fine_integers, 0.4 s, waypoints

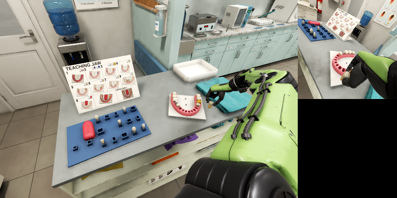R 293 -698 129, -1 15 -99, 99 12 1, 10, tips 15 30 124, 16 65 125, 6 44 69, -10 41 61. Base. Head -42 42. Camera 113 -56 662, 55 -50 -67, -67 -74 0
29325,-69769,12908,-20059,-22639,-1626,1012,1524,2958,12449,1563,6529,12520,634,4410,6859,-1005,4123,6062,0,0,0,-7317,7324

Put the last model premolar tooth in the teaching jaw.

29326,-69814,12886,-20052,-22651,-1626,0,1582,3405,12357,1604,6115,12432,624,4407,6908,-1003,4075,6133,3549,52,303,-7317,7324
